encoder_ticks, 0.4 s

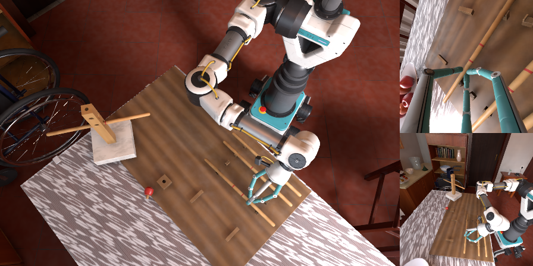R joints 100 7 -87 94 -131 100 97, 649 96 40, 60 -16 -79, -76 19 -62, 5, tips 0 -16 199, 4 4 199, -5 4 198. Torso joints 187. Base. Camera 875 24 1083, -31 -19 -93, -53 85 0
3181,2125,1063,3113,558,3182,3148,5,0,-16,199,4,4,199,-5,4,198,187,0,0,2048

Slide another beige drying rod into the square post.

3203,2123,1082,3113,578,3199,3136,6,0,-3,194,-12,-6,191,10,-6,191,187,0,0,2048
